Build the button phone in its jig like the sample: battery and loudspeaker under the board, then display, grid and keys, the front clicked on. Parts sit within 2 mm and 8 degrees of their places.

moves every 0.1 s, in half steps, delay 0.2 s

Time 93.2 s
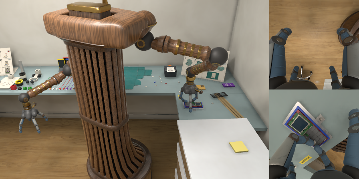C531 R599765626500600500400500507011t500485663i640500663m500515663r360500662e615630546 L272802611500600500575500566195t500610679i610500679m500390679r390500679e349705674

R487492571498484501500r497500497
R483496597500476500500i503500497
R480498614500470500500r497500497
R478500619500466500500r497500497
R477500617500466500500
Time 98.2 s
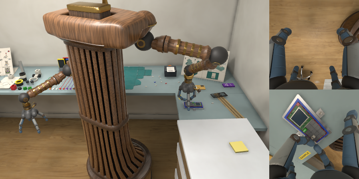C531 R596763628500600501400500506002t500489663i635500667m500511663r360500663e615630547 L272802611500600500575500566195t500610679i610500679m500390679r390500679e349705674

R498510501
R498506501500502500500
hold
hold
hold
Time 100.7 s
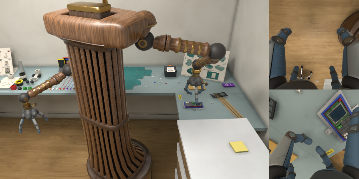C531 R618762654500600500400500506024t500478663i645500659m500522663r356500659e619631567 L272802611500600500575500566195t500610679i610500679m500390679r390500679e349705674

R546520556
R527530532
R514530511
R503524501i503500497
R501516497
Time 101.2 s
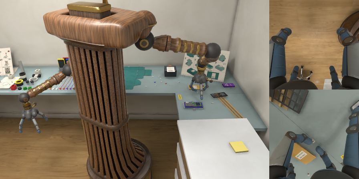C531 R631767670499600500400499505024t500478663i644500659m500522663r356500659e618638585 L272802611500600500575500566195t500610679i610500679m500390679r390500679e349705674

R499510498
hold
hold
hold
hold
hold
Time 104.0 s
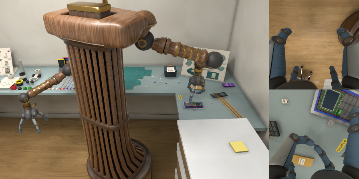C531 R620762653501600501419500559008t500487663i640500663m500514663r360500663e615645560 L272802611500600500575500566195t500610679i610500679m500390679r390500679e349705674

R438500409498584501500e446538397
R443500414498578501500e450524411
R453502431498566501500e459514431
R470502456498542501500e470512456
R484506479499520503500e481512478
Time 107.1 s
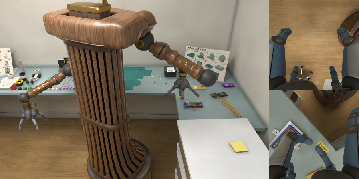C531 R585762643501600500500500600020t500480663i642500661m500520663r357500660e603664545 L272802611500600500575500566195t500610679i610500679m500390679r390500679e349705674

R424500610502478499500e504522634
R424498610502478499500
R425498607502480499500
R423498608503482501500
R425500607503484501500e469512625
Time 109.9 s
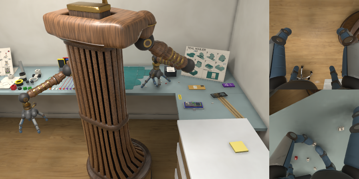C531 R540771710500600499466501594020t500480663i646500657m500520663r354500657e590679621 L272802611500600500575500566195t500610679i610500679m500390679r390500679e349705674

Rt500506499m500494499
Rt500506499m500494499
Rt500505500m500495500
Rt500505500m500495500
Rt500500499i499500501m500499499r501500501
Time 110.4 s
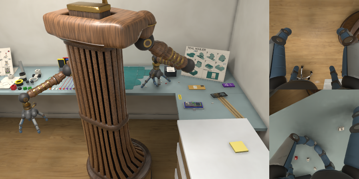C531 R540771710500600499466501594005t500488663i646500657m500513663r354500657e590679621 L272802611500600500575500566195t500610679i610500679m500390679r390500679e349705674

Rt500501498i496500504m500498497r503500503
Ri494500505r505500504
Ri494500505m500498498r504500503
Rt500501499i497500502r503500502
Ri497500502r504500503
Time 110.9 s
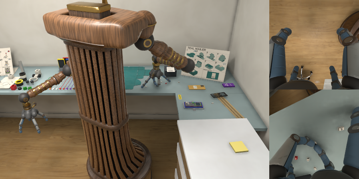C531 R540771710500600499466501594003t500490663i643500660m500512663r356500660e590679621 L272802611500600500575500566195t500610679i610500679m500390679r390500679e349705674

R501496497
R501486497
R506474493
R517464475502508499500i499500501r502500501
R531460451500518500500e530490450
R550474424500528500500e536496417
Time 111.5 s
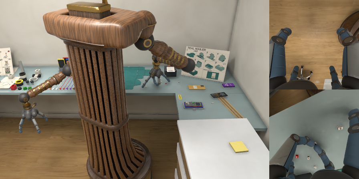C531 R540768709500600500466501594003t500489663i638500664m500512663r362500664e591679621 L272802611500600500575500566195t500610679i610500679m500390679r390500679e349705674

R566490401500538500500e531506386
R571498393501552502500e520514371
R572498394498562501500e521498377
R574500394498574501500e535464391
R575500391498584501500e545434398
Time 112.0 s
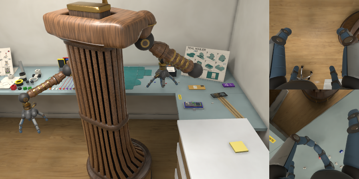C531 R554763688500600501497499600003t500489663i637500665m500512663r364500665e599679594 L272802611500600500575500566195t500610679i610500679m500390679r390500679e349705674

R573500392498592501500e518460387
R570500395498594501500e483500372
R568500396498590501500e462518368
R570498395498584501500e453516372
R571500393498574501500e447508379
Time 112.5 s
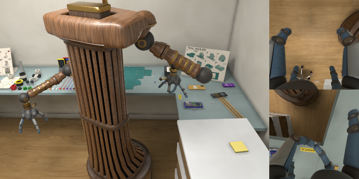C531 R574763659500600501570500571003t500489663i637500665m500512663r364500665e603672561 L272802611500600500575500566195t500610679i610500679m500390679r390500679e349705674

R573500392499566498500e446500386
R572500394499556498500e449490398
R567500399498544501500
R556500419498530501500e475472437
R538502446499518498500e504458463
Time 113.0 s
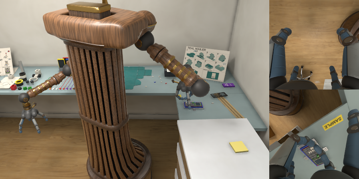C531 R593763630500600501599500510003t500489663i637500665m500512663r364500665e589673528 L272802611500600500575500566195t500610679i610500679m500390679r390500679e349705674

R518506472499510498500e518460486
R507512490e519474503
R500514500e519480509
R500510500e519480509
R500504500e513486505
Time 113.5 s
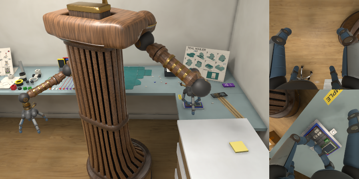C531 R602764617500600501600500493003t500489663i637500665m500512663r364500665e587665518 L272802611500600500575500566195t500610679i610500679m500390679r390500679e349705674

hold
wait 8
R498500501
hold
hold
R500500500
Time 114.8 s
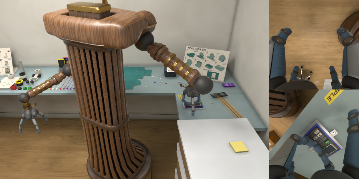C531 R602766617500600500600500493003t500489663i637500665m500512663r364500665e590662519 L272802611500600500575500566195t500610679i610500679m500390679r390500679e349705674

R501498502
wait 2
R499502498
hold
R500500500
Rm500499500
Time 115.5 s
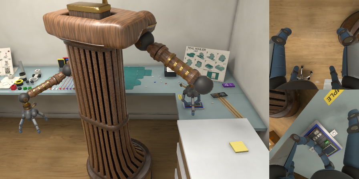C531 R602766617500600500600500493003t500489663i637500665m500512663r364500665e590662520 L272802611500600500575500566195t500610679i610500679m500390679r390500679e349705674

hold
hold
Rm500498499
hold
hold
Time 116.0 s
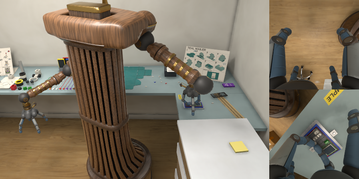C531 R602766617500600500600500493003t500490662i637500665m500512663r364500665e590662520 L272802611500600500575500566195t500610679i610500679m500390679r390500679e349705674

Rm500499499
Rt500501500m500501500
Rt500499500
Rt500498500m500502500
R500496500t500495500i502500499m500504500r498500499
R498492501t500490500i505500496m500509500r494500496
R493486505500496500500t500491500i506500495r493500495
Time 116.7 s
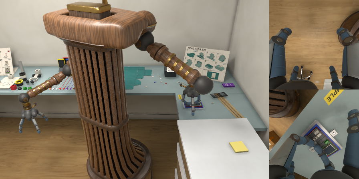C531 R602766617500600500600500493005t500488663i637500665m500513663r364500665e590662520 L272802611500600500575500566195t500610679i610500679m500390679r390500679e349705674

R486482513500490500500i505500496r494500495
R466486532500476500500i503500497r496500496
R443494555498460501500i505500496
R426498576498440501500i503500497r498500498e551496582
R416500587500422500500i503500497e560490603
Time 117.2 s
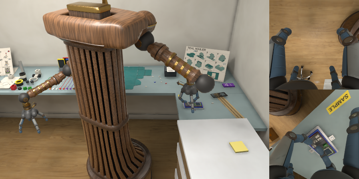C531 R597762623500600500600500507023t500479662i642500661m500521663r356500659e593661522 L272802611500600500575500566195t500610679i610500679m500390679r390500679e349705674

R413500590500410500500e561486620
R410500589500404500500e556484633
R413498586501404502500e546480639
R415498585501406502500e518516621
R415498585501406502500e480570589
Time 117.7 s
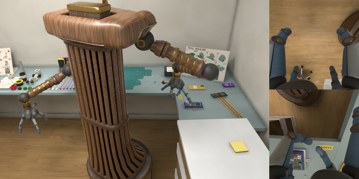C531 R574763647501600500564500577023t500479663i645500658m500522663r354500657e608658552 L272802611500600500575500566195t500610679i610500679m500390679r390500679e349705674

R414498583501406502500e455602572
R419498579502410499500e443602569
R422500576502412499500e442590571
R424500575502414499500e462546593
R424500575502414499500e488498617
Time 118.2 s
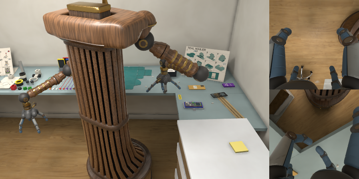C531 R553762668500600500489500599023t500479663i646500657m500522663r354500657e603675578 L272802611500600500575500566195t500610679i610500679m500390679r390500679e349705674

R423500577502414499500e486486624
R417498584503412501500e455522607
R414500583501416502500e433544592
R419504575502430499500e442522593
R432512565502448499500
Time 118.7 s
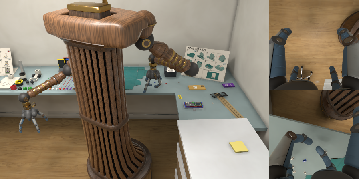C531 R529763693500600499414500551023t500479663i646500657m500522663r354500657e594681608 L272802611500600500575500566195t500610679i610500679m500390679r390500679e349705674

R456522545503466501500
R478530525503482501500
R494528507
R500522500503500501500
R501514497503500501500
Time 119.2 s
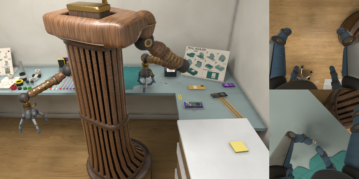C531 R515768706501600499401501516023t500479663i646500657m500522663r354500657e583683628 L272802611500600500575500566195t500610679i610500679m500390679r390500679e349705674

R501506497
hold
hold
R501500497
hold
hold
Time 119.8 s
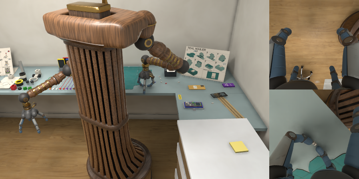C531 R515771706500600500401500515023t500479663i646500657m500522663r354500657e582685628 L272802611500600500575500566195t500610679i610500679m500390679r390500679e349705674

hold
R499498498
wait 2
R500498496
hold
R501498497
hold
Rt500503500m500496499
Rt500505501m500495500
Rm500495500
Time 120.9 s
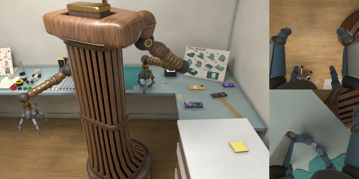C531 R515771706500600500401500516023t500479663i646500657m500522663r354500657e582685628 L272802611500600500575500566195t500610679i610500679m500390679r390500679e349705674

Rt500505500m500495500
Rt500506500m500495500
Rt500506500m500495500
Rt500505500m500495500
Rt500501499i499500501m500497498r501500501
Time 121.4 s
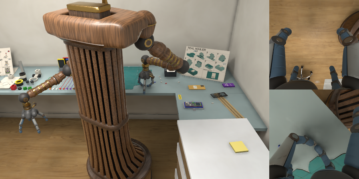C531 R515771706500600500401500516008t500487663i646500657m500514663r354500657e582685628 L272802611500600500575500566195t500610679i610500679m500390679r390500679e349705674

Rt500501498i496500504r503500503
Rt500501497i495500504r504500504
Ri494500505r505500504
Ri495500504r506500505
hold
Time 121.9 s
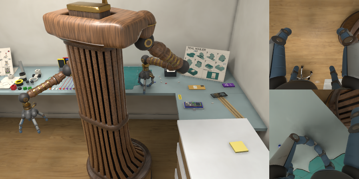C531 R515771706500600500401500516007t500487663i643500660m500514663r356500659e582685628 L272802611500600500575500566195t500610679i610500679m500390679r390500679e349705674

Ri497500502r503500503
hold
hold
R501500497r498500498
hold
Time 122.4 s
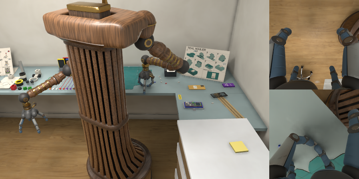C531 R515771706500600500401500516008t500487663i637500665m500514663r362500665e582685628 L272802611500600500575500566195t500610679i610500679m500390679r390500679e349705674

hold
R503488497r501500501
R506474493500502500500
R519464479500506500500
R537460460500510500500r501500500
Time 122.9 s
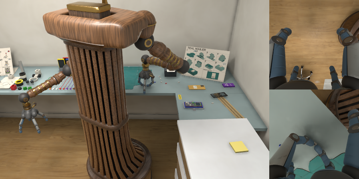C531 R515769706500600500401500516008t500487663i637500665m500514663r361500663e582684627 L272802611500600500575500566195t500610679i610500679m500390679r390500679e349705674

R560472437500516500500r498500499
R578490418500524500500r499500499e548496400
R588498407500532500500r501500501e545496384
R590500406498538501500
R588500407498546501500
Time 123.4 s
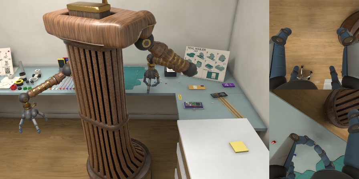C531 R530763690500600501405500531008t500487663i637500665m500514663r361500663e592683611 L272802611500600500575500566195t500610679i610500679m500390679r390500679e349705674

R586500408497552499500
R584500409497558499500e525470387
R584500409498564501500e520464386
R590500406498566501500
R589502404498566501500
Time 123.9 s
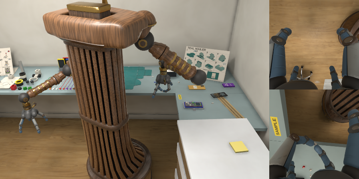C531 R554763665500600501431500572008t500487663i637500665m500514663r363500665e599680576 L272802611500600500575500566195t500610679i610500679m500390679r390500679e349705674

R590500406497562499500
R590500406497554499500
R590500406500546500500
R590500406500538500500
R585500410497530499500e480458419
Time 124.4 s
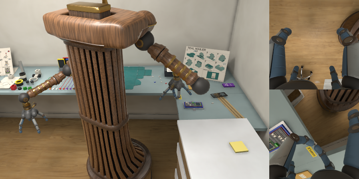C531 R578763640500600500481500598008t500487663i637500665m500514663r363500665e594676541 L272802611500600500575500566195t500610679i610500679m500390679r390500679e349705674

R578498418497524499500e503434437
R558500438499518498500e517430460
R538502462500510500500e522442480
R518506481500504500500e515468495
R507510495
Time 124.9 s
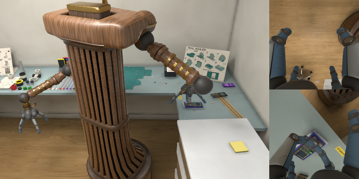C531 R598763619500600500506500600008t500487663i637500665m500514663r363500665e590663520 L272802611500600500575500566195t500610679i610500679m500390679r390500679e349705674

R500512500
R500508500
R500504500
hold
hold
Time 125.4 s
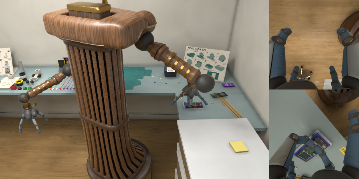C531 R600765617500600500507500600008t500487663i637500665m500514663r363500665e592659520 L272802611500600500575500566195t500610679i610500679m500390679r390500679e349705674

hold
hold
hold
hold
hold
hold
R498500501
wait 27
Rt500501500m500499499
Rt500501500m500499500
Rt500499500m500501500
R500498500t500498500m500502500
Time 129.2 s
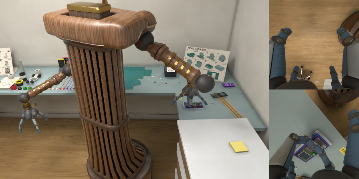C531 R599766617500600500507500600008t500487663i637500665m500514663r363500665e592660520 L272802611500600500575500566195t500610679i610500679m500390679r390500679e349705674

R500496500t500497500m500503500
R500492500t500493500i504500497m500507500r496500497
R503486501500494500500t500493500i506500495r494500495
R510482502500486500500i507500494m500505500r493500494
R528486505500466500500i506500495r494500495
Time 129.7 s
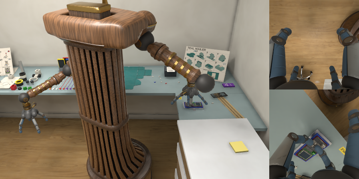C531 R599765618500600500506500600017t500482663i638500664m500518663r361500664e592659520 L272802611500600500575500566195t500610679i610500679m500390679r390500679e349705674

R548494510500444500500
R565498515500428500500
R577498517500420500500i501500499
R583498516500420500500
R586498517500424500500r500500499
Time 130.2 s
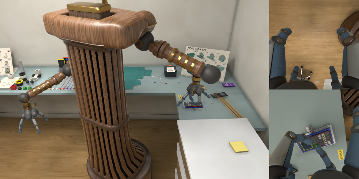C531 R611762620500600500459500591024t500478663i645500658m500522663r354500658e601649526 L272802611500600500575500566195t500610679i610500679m500390679r390500679e349705674

R589498518500428500500e540444557
R583498516502430499500r499500499e535450555
R579498516502430499500r495500496
R574500514499428498500r495500496
R567504512499428498500r497500497
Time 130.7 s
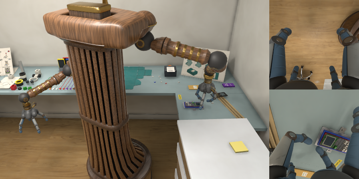C531 R635762625499600500410499543024t500478663i645500657m500522663r358500661e612634541 L272802611500600500575500566195t500610679i610500679m500390679r390500679e349705674

R557510510502432499500
R538520507502448499500
R520530502501470497500r497500497e503516523
R509528500501486497500
R501522497499496498500
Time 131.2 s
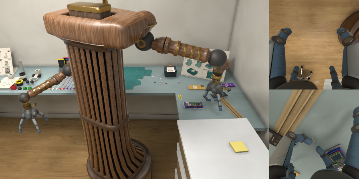C531 R650766628499600500401499486024t500478663i645500657m500522663r357500660e615635550 L272802611500600500575500566195t500610679i610500679m500390679r390500679e349705674

R497514499
R497508499
hold
hold
hold
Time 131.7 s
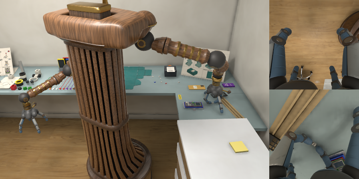C531 R651771628500600500402500482024t500478663i645500657m500522663r356500660e615639553 L272802611500600500575500566195t500610679i610500679m500390679r390500679e349705674

hold
hold
R498498501
hold
hold
R497496499
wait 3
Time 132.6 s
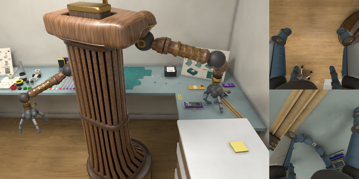C531 R651771628500600500402500482024t500478663i645500657m500522663r356500660e615639553 L272802611500600500575500566195t500610679i610500679m500390679r390500679e349705674

Rt500506500m500495500r498500498
hold
Rm500495500
Rt500506499m500494499
Rt500506500m500494500
hold
Rm500498500
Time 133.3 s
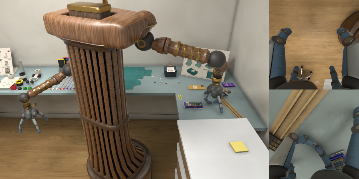C531 R651771628500600500402500482012t500485663i645500657m500516663r357500660e615638553 L272802611500600500575500566195t500610679i610500679m500390679r390500679e349705674

Rt500501498i499500502m500497497r498500498
Ri498500502r500500499
Ri496500504r501500500
Ri493500506
hold
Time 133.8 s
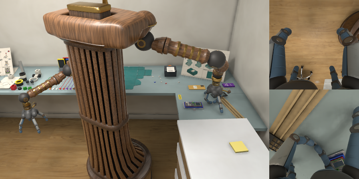C531 R651771628500600500402500482007t500487664i646500658m500514664r358500661e615638553 L272802611500600500575500566195t500610679i610500679m500390679r390500679e349705674

Ri495500504r496500497
hold
hold
hold
R499498498
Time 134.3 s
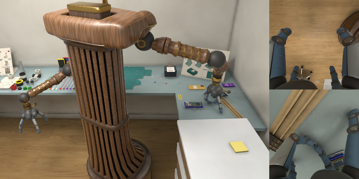C531 R651771628500600500402500482007t500487663i638500664m500514663r361500664e615638553 L272802611500600500575500566195t500610679i610500679m500390679r390500679e349705674

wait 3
R497486499
R495472498500506500500
R481462495500522500500
R463462494500540500500
R445474494500556500500e488500462
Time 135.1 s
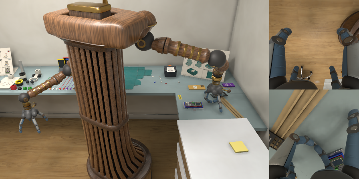C531 R651768628500600500401500484007t500487663i638500664m500514663r359500662e615637552 L272801611500600500575500566195t500610679i610500679m500390679r390500679e349705674

R433490492500566500500e485512461
R426498491500572500500
R420498491500572500500
R413498490501570502500
R410500489501570502500
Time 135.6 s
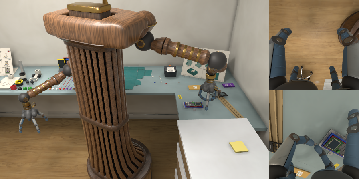C531 R638763627501600500405501530007t500487663i638500664m500514663r359500662e612636542 L272802611500600500575500566195t500610679i610500679m500390679r390500679e349706674

R410500489500570500500
R409500492500572500500
R413500490499576503500t500502498i499500501m500498499e463552466
R417500490499582503500e457558466
R431502493500574500500e457558471
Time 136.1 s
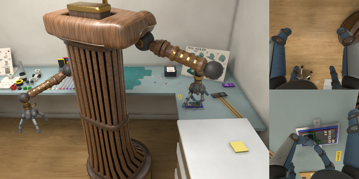C531 R612763624501600500451500587007t500487663i638500664m500514663r359500662e604647530 L272802611500600500575500566195t500610679i610500679m500390679r390500679e349705674

R452502495500552500500
R472504497499530503500i501500499
R489510500
R498514501
R500512500i499500500
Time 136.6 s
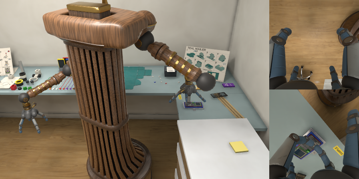C531 R596763622500600500506500600007t500487663i637500665m500514664r359500662e594660524 L272802611500600500575500566195t500610679i610500679m500390679r390500679e349705674

hold
R499502498
hold
hold
hold
